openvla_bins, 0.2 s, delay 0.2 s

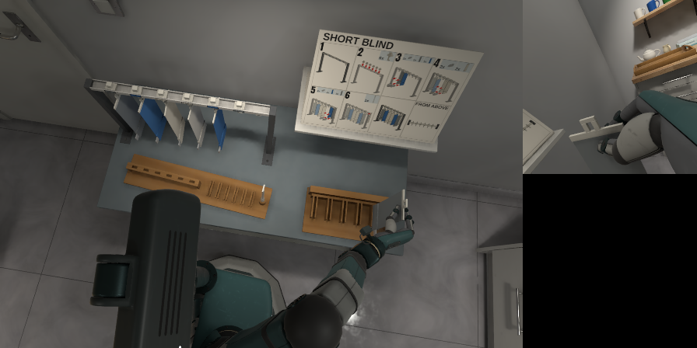R 400 102 1030, 27 -75 60, 96 24 -12, 0, tips 15 43 123, 21 52 125, 2 52 125. Base. Camera 1316, 1 -27 -96

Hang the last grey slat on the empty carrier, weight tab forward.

149 140 115 122 131 136 0 128 128 128 128 128 128 128 128 128 128 128 128
